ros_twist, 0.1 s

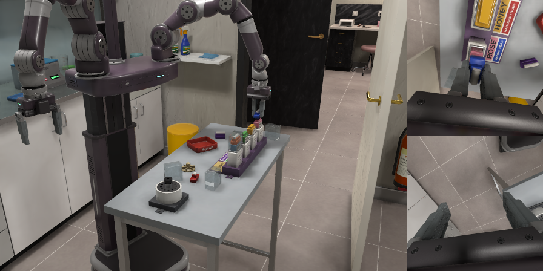R 245 -495 263, 0 0 -100, 0 100 0, 94. L 443 367 154, 0 0 -100, -96 -29 0, 23. Base. Camera 1335 -962 696, -62 68 -38, 74 67 -1

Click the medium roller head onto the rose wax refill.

right_twist: {linear: {x: 0.000, y: 0.000, z: 0.000}, angular: {x: 0.00, y: 0.00, z: 0.00}}
right_gripper: {position: 0.094}
left_twist: {linear: {x: 0.001, y: 0.001, z: -0.024}, angular: {x: 0.00, y: 0.00, z: 0.00}}
left_gripper: {position: 0.012}
cmd_vel: {linear: {x: 0.000, y: 0.000}, angular: {z: 0.00}}
